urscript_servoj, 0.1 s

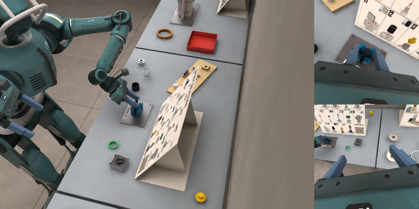R joints 69 127 -21 139 -53 64 11, 285 -323 343, 72 17 -67, 29 -95 8, 110. L joints 96 24 -108 121 -135 94 118, 471 95 78, 69 21 -69, 29 -96 1, 36. Torso joints 357. Base. Camera 818 -903 1092, -18 69 -70, 97 25 1
servoj([1.2055, 2.2179, -0.3666, 2.4224, -0.9286, 1.1173, 0.1905]) # right
rq_move(0) # right
servoj([1.6833, 0.4261, -1.8925, 2.1185, -2.3573, 1.6455, 2.0620]) # left
rq_move(172) # left
set_torso([0.357])
set_base([0.000, 0.000, 0.0000])

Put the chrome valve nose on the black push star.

servoj([1.7101, 0.4332, -1.8620, 2.1370, -2.3187, 1.6660, 2.0483]) # left
